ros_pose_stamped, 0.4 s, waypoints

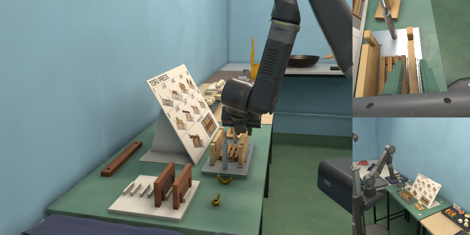R 297 -334 97, -34 -65 -68, -89 46 1, 24. Base. Camera 698 679 438, -17 -95 -26, -98 19 -3
pose: {position: {x: 0.2969, y: -0.3338, z: 0.0968}, orientation: {x: 0.477, y: -0.781, z: 0.206, w: 0.345}}
gripper: {position: 0.0243}
base: {forward: 0.0000, left: 0.0000, turn_left: 0.000}

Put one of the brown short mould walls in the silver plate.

pose: {position: {x: 0.3416, y: -0.2921, z: 0.1406}, orientation: {x: 0.493, y: -0.836, z: 0.116, w: 0.213}}
